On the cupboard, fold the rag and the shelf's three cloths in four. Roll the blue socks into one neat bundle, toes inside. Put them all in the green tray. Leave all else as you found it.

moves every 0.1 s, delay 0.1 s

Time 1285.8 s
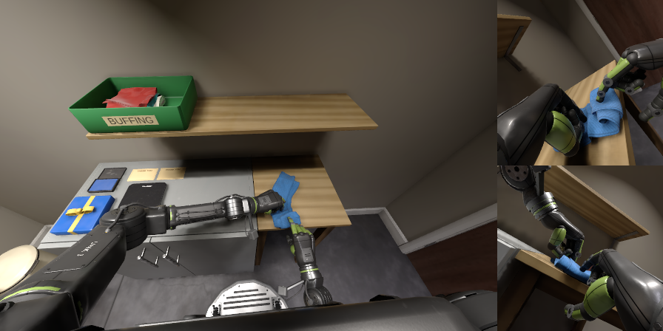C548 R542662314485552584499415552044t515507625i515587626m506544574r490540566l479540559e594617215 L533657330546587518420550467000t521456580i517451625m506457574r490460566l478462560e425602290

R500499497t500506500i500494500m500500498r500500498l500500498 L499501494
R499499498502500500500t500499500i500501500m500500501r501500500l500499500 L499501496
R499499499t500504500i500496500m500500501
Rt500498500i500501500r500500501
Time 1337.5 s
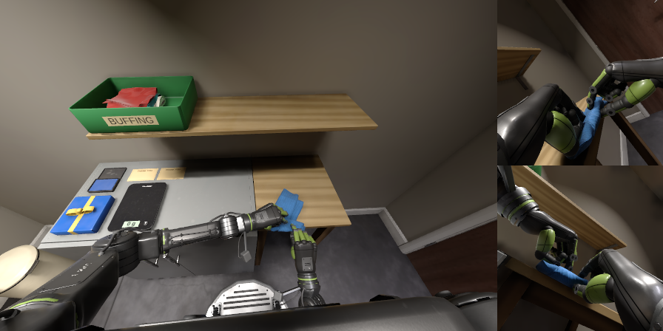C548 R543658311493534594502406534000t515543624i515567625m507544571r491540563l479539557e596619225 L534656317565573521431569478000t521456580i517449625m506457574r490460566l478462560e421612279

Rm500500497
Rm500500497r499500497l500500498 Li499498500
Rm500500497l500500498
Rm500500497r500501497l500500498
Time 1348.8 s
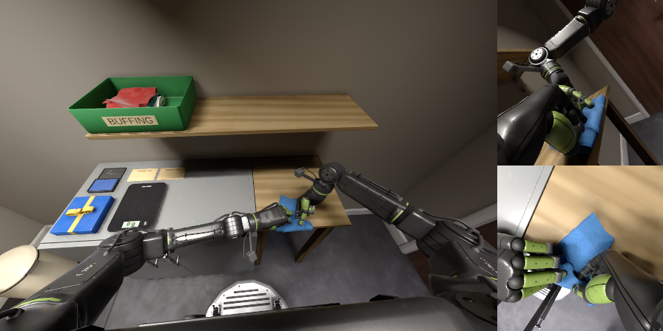C548 R550652317475557422486578561000t515543624i515563624m507545562r490543556l478542551e610596277 L539654316565573521430568478000t521456580i517452625m506457574r490460566l478462560e423613278

L500503499
R500498499
R500498499 Li499500500
R500497500t501506497i501492498m500500502r500499502l500499501
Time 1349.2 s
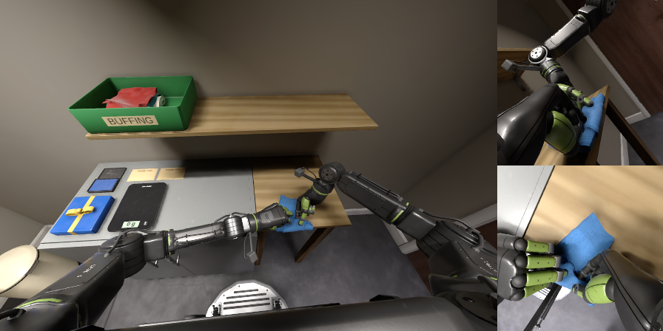C548 R550652317475557422487578561000t515543624i515564625m507545562r490543556l478542551e610596277 L539655316565573521431568477000t521456580i517452624m506457574r490460566l478462560e424613278

R500497500t500495499i500497500m500499507r500498505l500499503
R500497500t500488500i500499501m499499510r500496507l501497506
R499496499t499486500i500502500r500498507l501498507
R499497499t500486500i500503500m500500505 L499501499
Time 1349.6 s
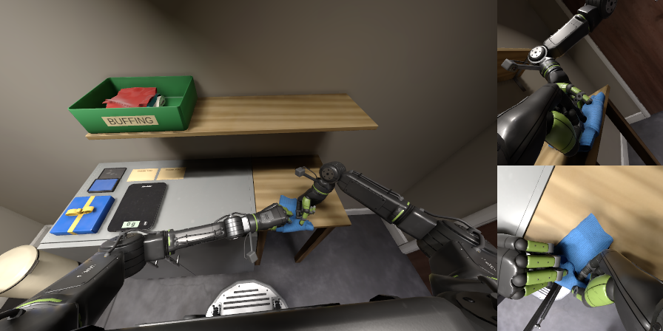C548 R550652317474557422486578561001t515537624i515564625m507543569r490541561l478540554e611596278 L539655316565573521431568477000t521456580i517451625m506457574r490460566l478462560e424613278

Rt500494500r500501503l500500502
Rl500500501
Rt500501500i500501500r500500501 Li500502499
hold
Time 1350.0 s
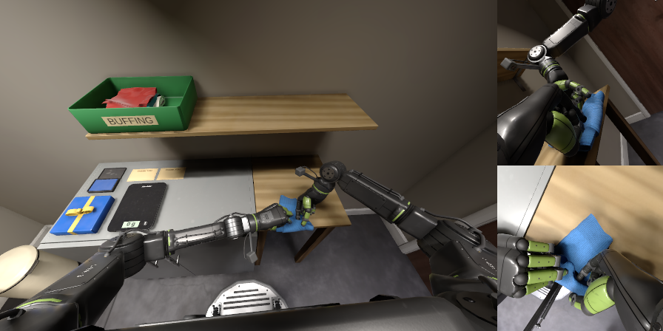C548 R550651317474557422486578561014t515526624i515567625m507543574r490540566l479539559e611595278 L539655316565573521431568477000t521456580i517451625m506457574r490460566l478462560e424613278

hold
Ri500499500 Li500503499
Li500504499
hold
R500498500 Li500503499
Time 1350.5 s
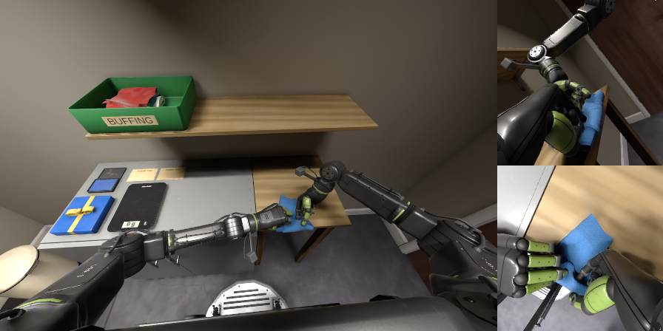C548 R550651317474557422486578561013t515527624i515567625m507543574r490540566l479539560e611595278 L539655316565573521431568477000t521456580i517451625m506457574r490460566l478462560e424613278

R500498501
R500498503501500500500
R500498504502500500500
R500497505502500500500
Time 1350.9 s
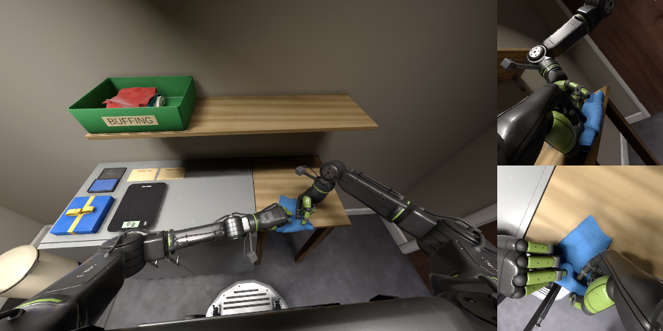C548 R551651318474557422486578561013t515527624i515567625m507543574r490540566l479539560e610595278 L539655316565573521431568477000t521456580i517452625m506457574r490460566l478462560e424613278

R500497505502500500500
R500497505502500500500
R501497505502500500500
R501496503503500500500
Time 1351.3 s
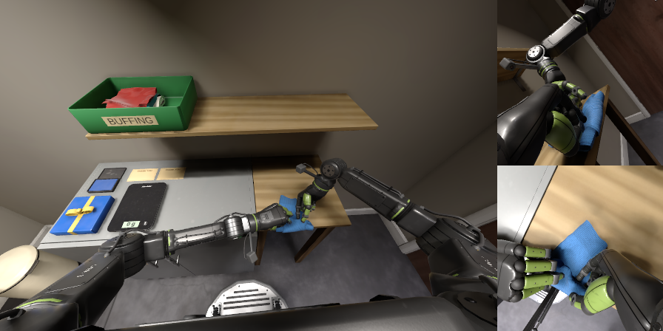C548 R551650321474559424486576564013t515527624i515567625m507543574r490540566l479539560e610595279 L539655316565573521431568477000t521456580i517452625m506457574r490460566l478462560e424613278

R500496501504500500500t500499500i500501500
R499496499504501500500
R499495498505501500500i500501500
R499493497508502500500
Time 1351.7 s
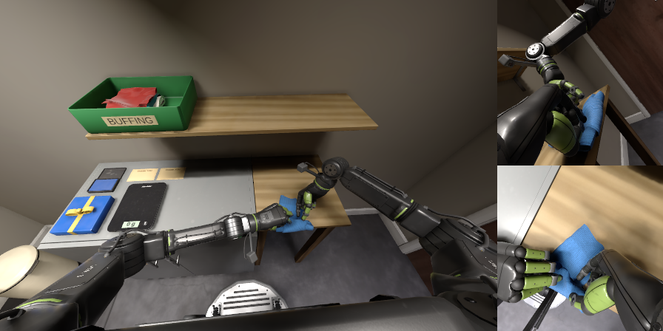C548 R551649322474563427486572568014t515526624i515567625m507543574r490540566l479539560e611594278 L539655316565573521431568477000t521456580i517452625m506457574r490460566l478462560e424613278

R498492495510503500500t500498500i500502500
R498493494512504499500 Li500503499
R498493494514505499500t500498500i500502500
R497492494515505499500
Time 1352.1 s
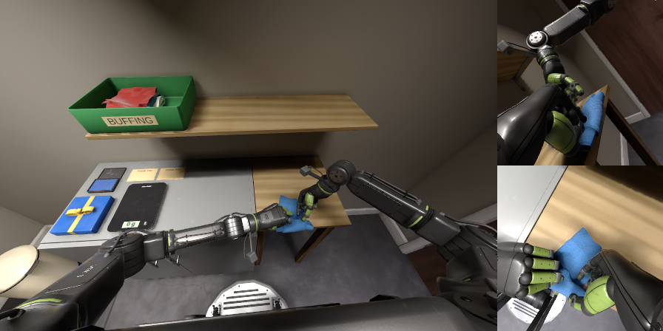C548 R551647321472574438490562578016t515525624i515569625m507543574r490540566l479539560e616591272 L539655316565573521431568477000t521456580i517452625m506457574r490460566l478462560e424613278

R497492493515504500500t500498500i499502500
R497493492515504500500
R497494492515504499500t500498500i500502500
R497495492515503499500
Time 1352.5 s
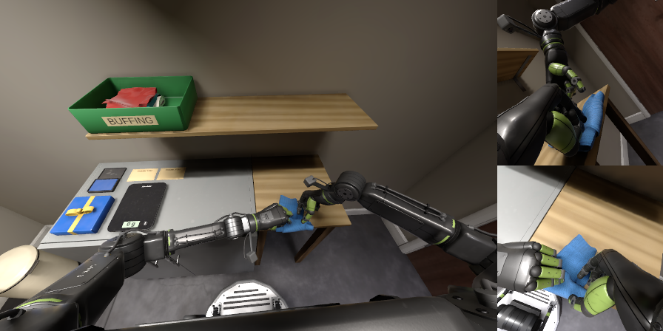C548 R550645319469586459497542591019t515523624i515571625m507543574r490540566l479539560e622587264 L539655316565573521431568477000t521456580i517452625m506457574r490460566l478462560e424613278

R498496492514502499500t500498500i500502500
R498497492513502499500
R498499492513501498500t500498500i500502500
R498500492514500497500
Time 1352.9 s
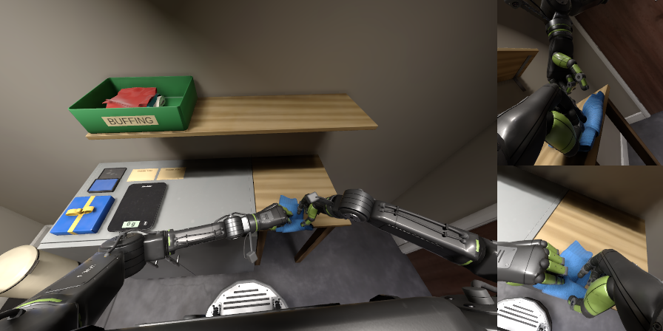C548 R549644317470593480501521598022t515521624i515573625m507543574r490540566l479539560e626584258 L538655317565573521431568477000t521456580i517452625m506457574r490460566l478462560e424613278

R498500491514500497500t500497500i500502500
R498500490513501496500
R498501491514501496500t500497500i500502500
R498502491514500496500
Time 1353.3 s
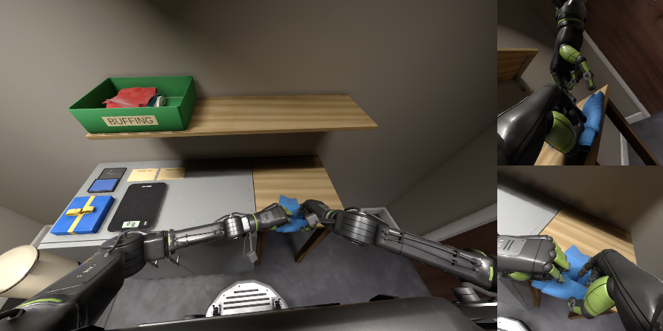C548 R549644314474597500502500600026t515518624i515575625m507543574r490540566l479539560e627584252 L539655317565573521431568477000t521456580i517452625m506457574r490460566l478462560e424613278

R498502491514500496500t500498500i500502500
R498502491514501495500e496510486
R498503492514501495500t501498500i500502500 Li500502499
R498503493514500496500i500502500
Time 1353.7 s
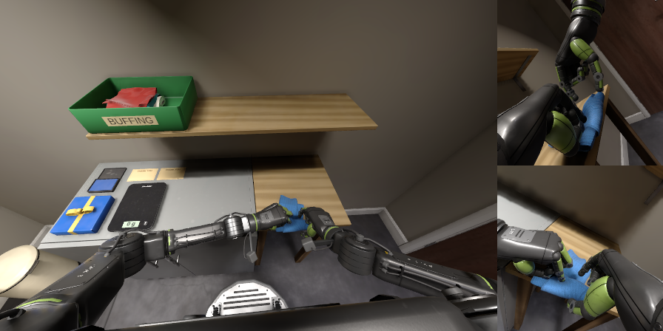C548 R549645312480596518502482598029t514516624i515577625m507543574r490540566l479539560e626588245 L538655317565573521431568477000t521456580i517452625m506457574r490460566l478462560e424613278

R498503493514500497500t500498500i500503500
R498503495513500498500i500502500
R498504496513500498500
R499504497514500499500
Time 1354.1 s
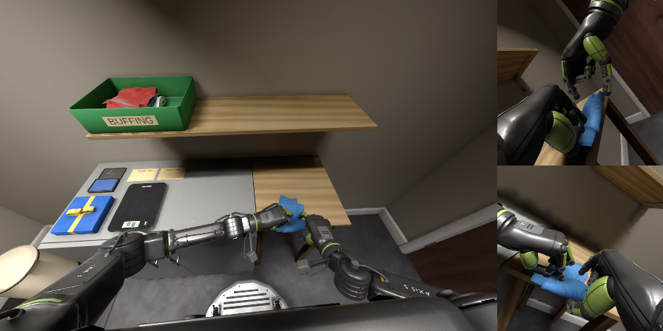C548 R549647310485591538501461592032t515514624i515580625m507543574r490540566l479539560e623593238 L539655317565573521431568477000t521456580i517454624m506457574r490460566l478462560e424613278

R499504497514500499500
R498504497515500500500 Li500499500
R498505497516500500500
R498506498516500500500
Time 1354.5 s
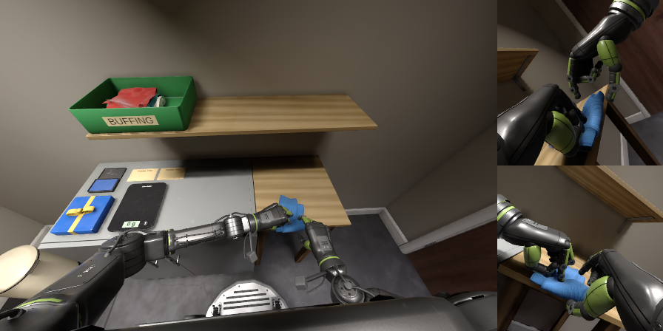C548 R549649310487581556500443582033t515514624i515580625m507543574r490540566l479539560e620597231 L539655317565573521431568477000t521456580i517454624m506457574r490460566l478462560e424613278

R498506498516500500500
R498506498516500500500
R498505498516500500500
R498505499514500500500 Li499499500
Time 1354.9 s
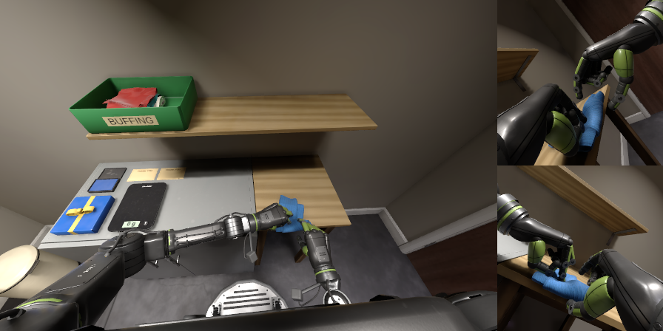C548 R548651309486565575500425566033t515514624i515580625m507543574r490540566l479539560e614603227 L539655317565573521431568478000t521456580i517453624m506457574r490460566l478462560e424613278

R497505499513500500500
R498504499511500500500 Li499498500
R498503499509500500500
R498502499506500500500
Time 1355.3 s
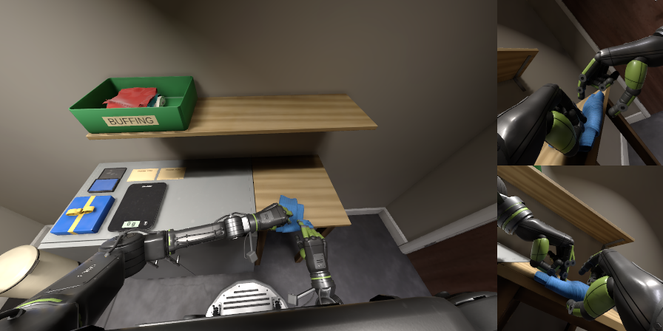C548 R548653309486546588500412547033t515514624i515580625m507543574r490540566l479539560e609609227 L539655317565573521431568477000t521456580i517453624m506457574r490460566l478462560e424613278

R499501500504500500500 Li499498501
hold
Li499498500
hold
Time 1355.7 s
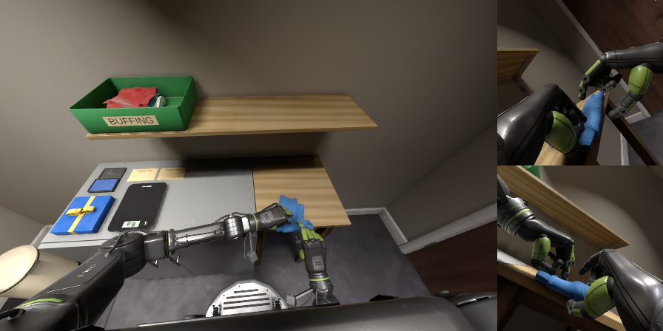C548 R547654309486540591500409540033t515514624i515580625m507543574r490540566l479539560e607611227 L539655317565573521431568477000t521456580i517452625m506457574r490460566l478462560e424613278

Li500500499
Rt500501500i500499500 Li499498500
R499500499t500506500i500495500m500500499r500500499l500500499 Li499497500
R499501500t500503500i500496500m499500500r499500500l501500500
R499503501501500499500t500504500i500496500r500500499 Li499496501
R499504501m500500501r500500501
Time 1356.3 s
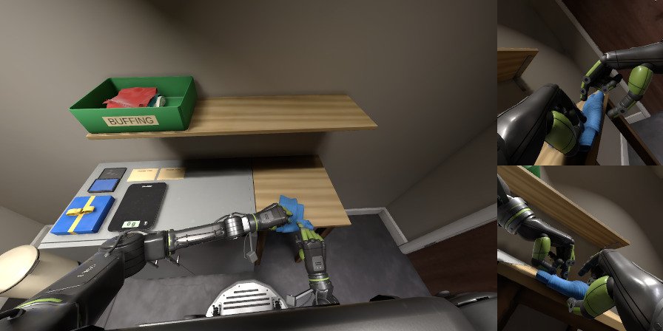C548 R547654309486540590500409541027t515517624i515577625m506543574r490540566l479539559e607611227 L539655317565573521431568477000t521456580i517452624m506457574r490460566l478462560e424613278

R499504501501501500500t500503500i500496499m501500500r501500500 Li499495501
R498504501502501500500i500497500
R498504501t500502500i500497500 Li499497500
R499504501501500500500t500503500m499500500 Li499497500
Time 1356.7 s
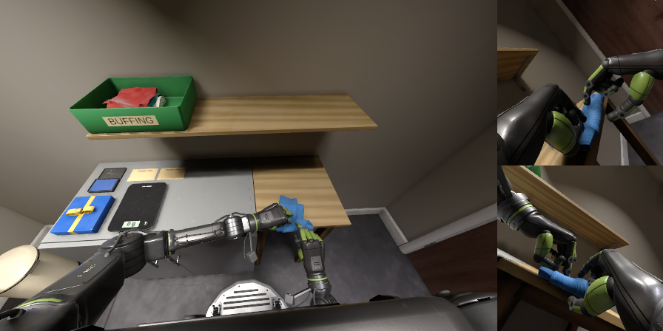C548 R547656310487538592500408539023t515520624i515573625m507543574r491540566l479539560e605613228 L539655317565573521430568477000t521456580i517451625m506457574r490460566l478462560e424613278

R500503500501500500500t500503500i500497500r499500500 Li499496500
R499502500501500500500t500503500
R499502500501500500500i500496500 Li499495501
R499502500502500500500t500502500i500497500
